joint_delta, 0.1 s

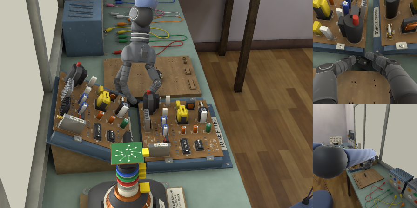R joints 89 37 -103 91 -48 21 131, 827 -38 787, -5 58 -81, 95 27 14, 35, tips 0 -35 177, 15 11 178, -15 34 178. Torso joints 601. Base. Camera 623 946 1591, 11 -76 -64, -99 -16 3

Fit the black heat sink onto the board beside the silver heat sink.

R500500500501500499500496t500504502i500501500m500496501 B500500500
